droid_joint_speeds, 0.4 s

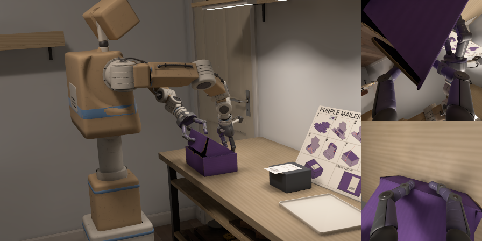R joints 89 0 -122 59 -34 10 -115, 522 -12 916, 23 38 -90, 12 -93 -36, 29, tips 0 -23 146, 0 23 147. L joints 82 35 -120 103 2 3 -46, 400 16 986, 18 -86 -48, 91 -3 40, 47, tips 0 31 146, 0 -33 147. Torso joints 586. Base. Camera -337 -1892 1458, 32 93 -19, 94 -34 -6

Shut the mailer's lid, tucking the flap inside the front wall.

[0.00, 0.00, 0.00, 0.00, 0.00, 0.00, 0.00, 0.76, 0.000, 0.000, 0.000, 0.000, 0.000, 0.000, -0.03, -0.03, 0.00, -0.06, -0.01, 0.02, 0.02, 0.74, 0.000, 0.000, 0.000, 0.000, 0.003, 0.001, 0.000, 0.000, 0.000, 0.000]
